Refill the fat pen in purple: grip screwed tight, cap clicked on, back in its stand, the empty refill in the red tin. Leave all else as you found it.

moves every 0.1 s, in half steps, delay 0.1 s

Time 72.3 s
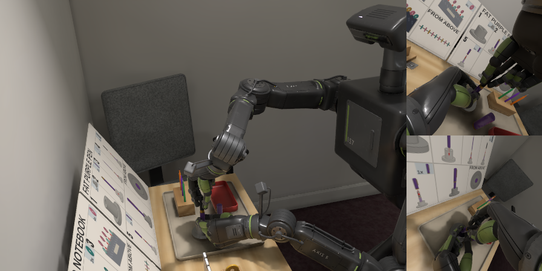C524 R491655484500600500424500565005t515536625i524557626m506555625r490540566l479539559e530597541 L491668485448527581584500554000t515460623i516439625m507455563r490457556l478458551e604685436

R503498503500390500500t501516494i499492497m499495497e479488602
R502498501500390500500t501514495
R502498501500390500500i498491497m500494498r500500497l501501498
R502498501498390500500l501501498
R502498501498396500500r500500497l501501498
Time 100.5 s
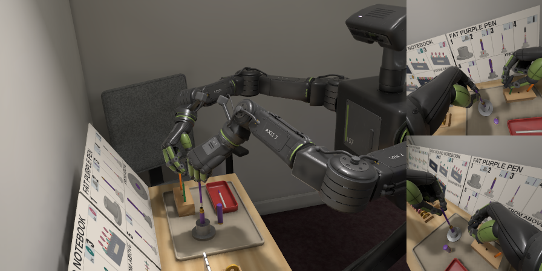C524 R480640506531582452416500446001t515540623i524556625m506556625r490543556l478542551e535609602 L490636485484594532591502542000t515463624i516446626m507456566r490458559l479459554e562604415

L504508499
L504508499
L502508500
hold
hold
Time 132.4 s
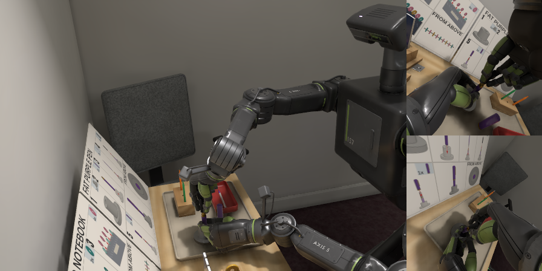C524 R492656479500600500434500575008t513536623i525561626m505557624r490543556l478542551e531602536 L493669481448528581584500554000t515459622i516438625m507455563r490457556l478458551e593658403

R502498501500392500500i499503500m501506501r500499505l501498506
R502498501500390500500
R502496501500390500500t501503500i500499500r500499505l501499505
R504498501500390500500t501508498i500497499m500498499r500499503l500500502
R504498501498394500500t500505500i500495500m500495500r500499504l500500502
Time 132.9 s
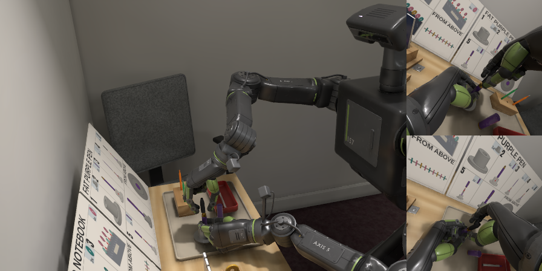C524 R492655479500600501401500484018t515531624i524564625m506565625r490541564l479539558e527599562 L493669481448528581584500554000t515459622i516438625m507455563r490457556l478458551e593658403

R502498501498404499500t500503500e499514566
R500496502498412499500t500501501i500496501m500496501
R498496500498428500500t500503500i500495500m500495500
R498498500498450500500i500494500m500495500
R500498500498482500500t500499500i500494500m500497500
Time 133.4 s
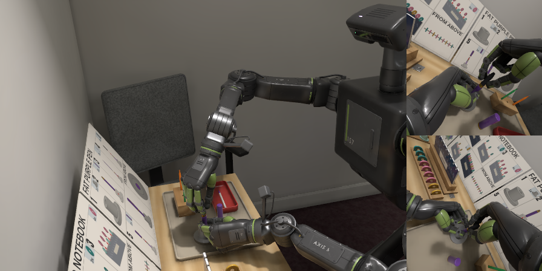C524 R492655479500600500442500418007t515536625i524557626m506558626r490540566l478539559e526604573 L493669481448528581584500554000t515459622i516438625m507455563r490457556l478458551e593658403

R502498500500516500500i500494500m500500499
R502500501502550500500t500505499i499498499m500497499r500500499e499496486
R504500501500576500500t500512497i499497498m500495498r500500497l501500498
R502498500500592500500t501517494i499496497m499493497
R502498500500602500500t501515495m499492497r500500497l501500497
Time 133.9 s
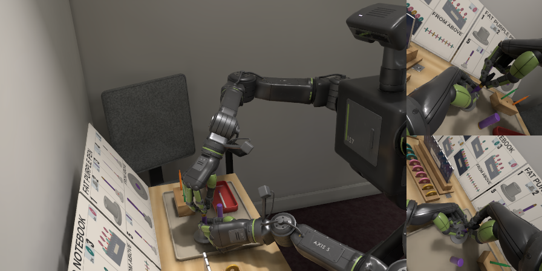C524 R492656479500600500417500445003t515537624i523552625m507558626r490540565l479539558e526601568 L493669481448528581584500554000t515459622i516438625m507455563r490457556l478458551e593658403

R502498500500608500500i499495498m499491496r500500497 Lt506466480i512551463
R500498500500612500500m500490496l501500498
R500498500502612500500i499497499r500500497l500500498
R502496501502612500500e523520390
R504498501500608500500r500501497l500500498
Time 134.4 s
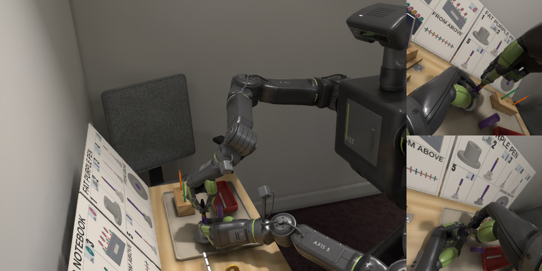C524 R492655479500600500409500541001t516538624i523551624m506558626r490540561l479539555e529601542 L493669481448528581584500554000t515459622i516438625m507455563r490457556l478458551e593658403

R505498503500600500500
R503498503502590500500r500501497l500501498
R503498503500572500500
R502496501500550500500
R503496503500526500500t499513495m499490495r500501499l500501499e526500461
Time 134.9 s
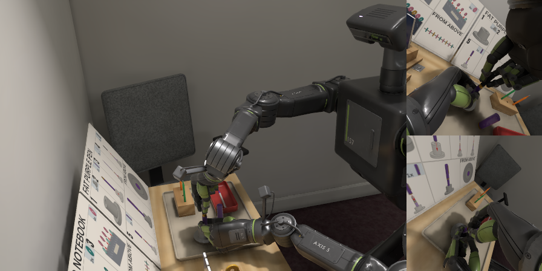C524 R492656479500600500468500595001t516538624i523551624m507558626r490541557l478540552e539606520 L493669481448528581584500554000t515459622i516439625m507455563r490457556l478458551e593658403

hold
R501496504498502500500
Ri499498499r499501499l500501499
hold
hold
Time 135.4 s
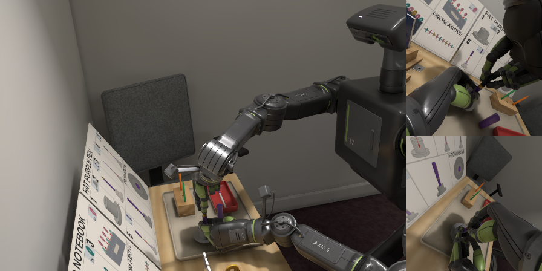C524 R492656479500600500475500597001t516539624i523551624m506557626r490542556l478542551e540606518 L493669481448528581584500554000t515460622i516439625m507455563r490457556l478458551e593658403

hold
hold
R503496505
hold
hold
hold
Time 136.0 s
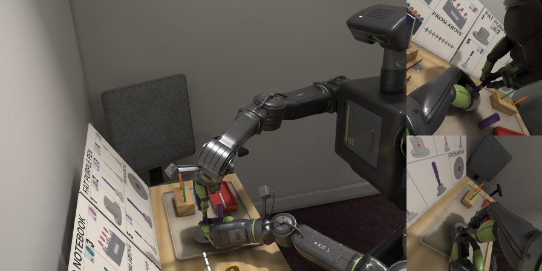C524 R492656479500600500475500597001t516539624i523551624m506557626r489542556l478542551e540605519 L493669481448528581584500554000t515460622i516439625m507455563r490457556l478458551e593658403

R500496502500484500500t499508498i500498500m500493497
R500496502500464500500t500501500i500499500m500499500
R501496504500442500500t500498500i500502500m500502500
R503498503500422500500t500497500i500504500m500504500
R503498503500408500500t499493499i500510500m500508499r500499502l500499501e462488589
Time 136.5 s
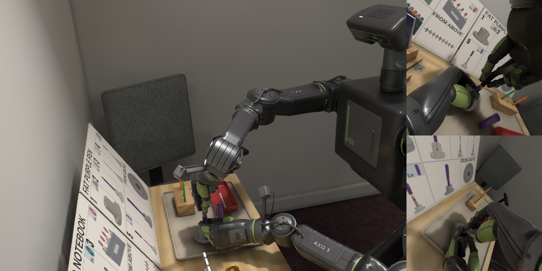C524 R492655479500600500445500583004t516536625i523552625m506559626r489542556l478542551e533601532 L493669481448528581584500554000t515460622i516439625m507455563r490457556l478458551e593658403

R503498503500398500500t499492499i500511500r501497503l500500503
R502500501500392500500t499493500m500503500r500498506l500499504
R502500501500390500500t499498501i500504501r500499504l501498506
R502498501500390498500t500504500i500499500m500498499r500500507l501498506
R502496501500390498500t500510498i500496499m500497498r500501503l501499503
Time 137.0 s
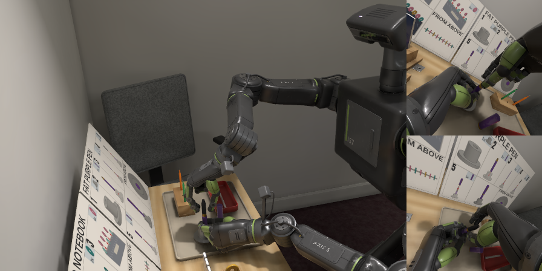C524 R492655479500600501400500501021t515528624i524564625m506565626r490540561l478540556e527599559 L493669481448528581584500554000t515460622i516439625m507455563r490457556l478458551e593658403

R502498501498394500500t500506500i500495500m500495500r500500504l501499502
R502498501498402500500i500497501
R500498502498414500500t500496501i500498501m500497501
R500498500498434500500i500495500m500495500
R500498500498458500500i500494500m500495500
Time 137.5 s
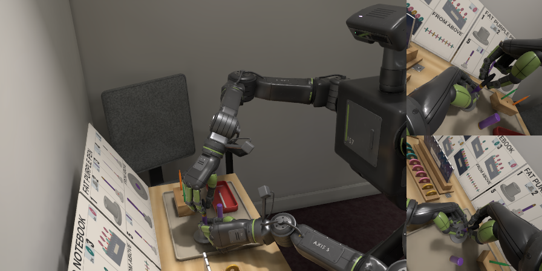C524 R492655480500600500437500422011t515533625i524559626m506560625r490540566l479539559e526604573 L493669481448528581584500554000t515460622i516439625m507455563r490457556l478458551e593658403

R500498500500492500500m500495500e500500498
R502498501500526498500i500494500m500495500
R504500501500558498500t500503499i500498499m500499499e498498484 Lt507465480i513550462
R504500501500580500500t500508498i499497498m500497498r500501499l500500499
R502500500502596500500t501513497i499496498m500495497r500500497l500500498
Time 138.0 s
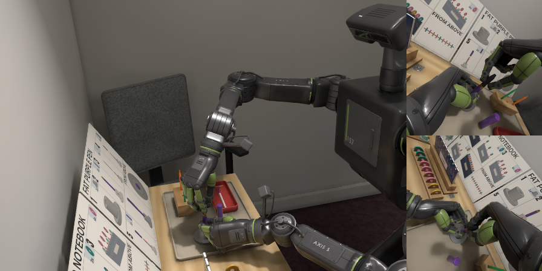C524 R492655480501600500424500435006t515532624i524552625m506554625r490540566l479539559e526603571 L493669481448528581584500554000t515460623i516439624m507455563r490457556l478458551e593658403

R502498500502606500500t501514496i498495498m500493497l501500497
R502496500500610500500i499494498r500500497
R500496500500612502500m499492496r500500497l501501497
R500498502502612501500r500500497
R502498501502612500500r500500497l500500498
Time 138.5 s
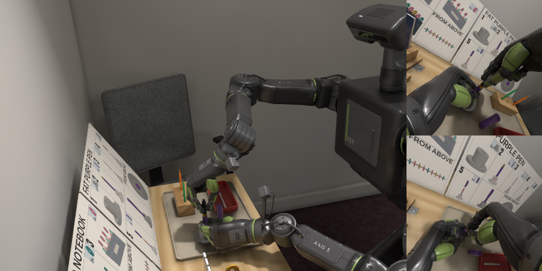C524 R492655479500600499404500528003t515535624i524551625m507554625r490540562l479539555e528601547 L493669481448528581584500554000t516461623i516440624m507455563r490457556l478458551e593658403

R504498501500606500500r500500497l500500498
R504496501500598500500
R503496503500586500500
R505498503500566500500r500501498l500501498
R505498503500540500500t501509498i499496499m500495498r500501499l500501499e530504445
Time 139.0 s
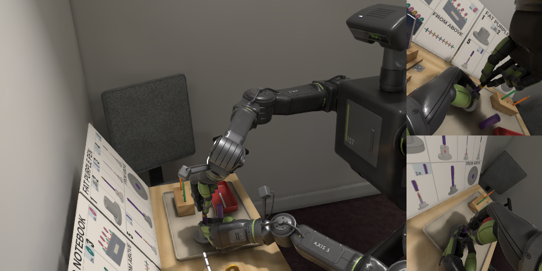C524 R492655479500600500461500592002t515535624i524551625m506554625r490540559l479540553e537606523 L493669481448528581584500554000t516461623i516440624m507455563r490457556l478458551e593658403

R502496501500504500500t500502499i500499499m500498499r499500500l500500501
R500496502500470500500t500499500i500501500m500501500r500499501l500499501
R501498504500440500500t500496500i500503500m500503500
R503498503500420500500t500495500i500506500m500506500r500500501
R503498503500408500500t500493500i501513500m500510500r500500503l501499502e462492591
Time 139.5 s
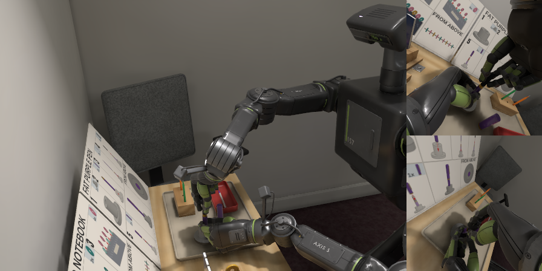C524 R492656479500600500443500582007t515532624i524553625m506557625r490539559l478539553e533601532 L493669481448528581584500554000t516461623i516440624m507455563r490457556l478458551e593658403

R502498501500398498500t500497500i500511500m500510499l501499503
R502498501500392498500t500500501m500504500l500500505
R502496501500390500500t500503500i499500500m500499500r500501505
R502498501498388500500t500504499m500498500l500501503
R502498501498388500500t500509498i499496500m500496499r500501502l501500500
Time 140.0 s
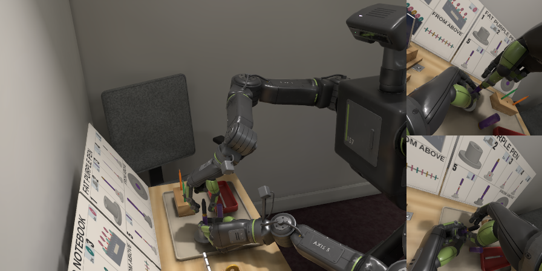C524 R492655479500600501400500509021t515529625i524564625m506565625r490540562l478539557e527599554 L493669481448528581584500554000t516461623i516440624m507455563r490457556l478458551e593658403

R503498503498396500500t500504500i500496500m500495500r500500501l501500501
R500498502498406500500r500500501
R499498502500416500500t500495501i500496500m500496501
R498496500498436500500i500496500m500496500l500500501
R500498500498460499500i500496500m500495500e500510508
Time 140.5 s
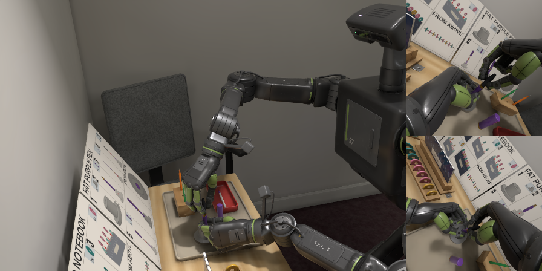C524 R492655480499600501438500422012t515532624i524558625m506559625r490540566l479539559e526605574 L493669481448528581584500554000t516461623i516440624m507455563r490457556l478458551e593658403

R500498502500496498500i500496500m500495500 Lt505463479i512549464
R502498501500530500500i500496500m500495500
R504498499500560500500i500496500m500495500e498502482
R504500501502582500500t500504500i499500500m500499500
R502500501500598500500t500509498i499498499m500497498r500500498l500500499
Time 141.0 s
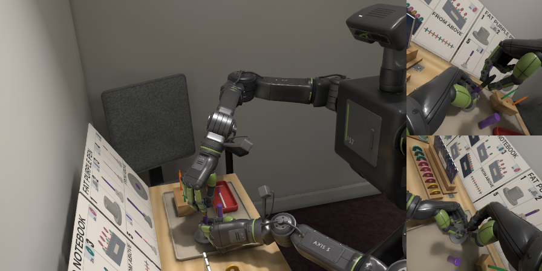C524 R492655480500600500423500436008t515530624i524553625m507552626r490540566l479539560e526603570 L493669481448528581584500554000t515461623i516440624m507455563r490457556l478458551e593658403

R502498500500606500500t501514496i499496498m499495496r500500497l500500497
R502498500500610500500t501514496i499494498m499493496l501500497
R500496500502612500500t501513496i499494498m499492496r500500497
R500496502502612500500r500500497l501501497
R502498501500612500500
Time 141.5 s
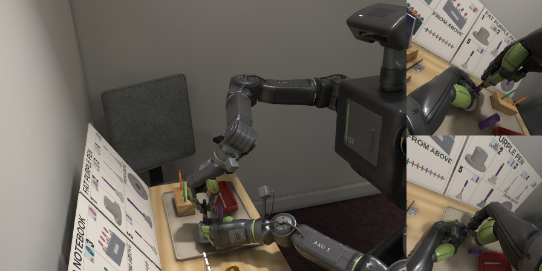C524 R492655479501600499404501529003t515534624i523551625m506553625r490540563l479539557e528601546 L493669481448528581584500554000t515461623i516440624m507455563r490457556l478458551e593658403

R504498501500606500500r500500497
R504496501502596500500r500500497l500500498
R505496503502586500500
R505498503500564500500r500501497l500500498
R502498501500542500500e536506444
